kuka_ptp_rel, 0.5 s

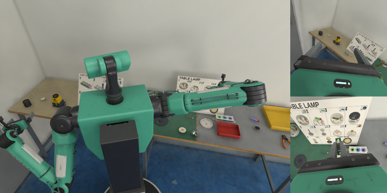R joints 49 123 -81 110 -80 17 1, 356 -733 1098, 64 -18 -75, -25 -97 2, 11. L joints -18 11 81 138 -97 78 -19, 292 561 1176, 98 5 -21, 9 -98 18, 110. Torso joints 751. Base. Camera -617 -19 1945, 77 -14 -62, -19 -98 -2

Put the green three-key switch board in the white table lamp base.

R: PTP_REL {A1 -3.98, A2 -9.28, A3 11.40, A4 2.90, A5 -7.70, A6 5.61, A7 4.25}
R: GRIP(0.0)
L: PTP_REL {A1 0.00, A2 0.12, A3 0.05, A4 0.03, A5 0.02, A6 0.04, A7 0.15}
SET_torso({t1 -0.8})
